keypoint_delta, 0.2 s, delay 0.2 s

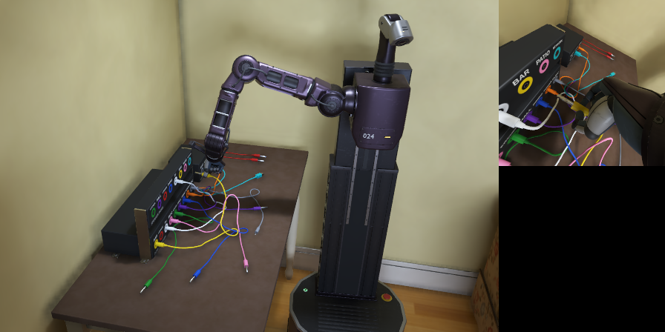R -147 888 1523, -32 94 -11, 28 20 94, 2, tips 15 28 90, 15 48 91, 5 38 53, -8 36 47, -18 35 43. Base. Camera 1054, 1 48 88, 100 -1 0

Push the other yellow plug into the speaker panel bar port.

R457510511504501498499500490t502515492i503486491m500500500r500499501l500500500 B500500500
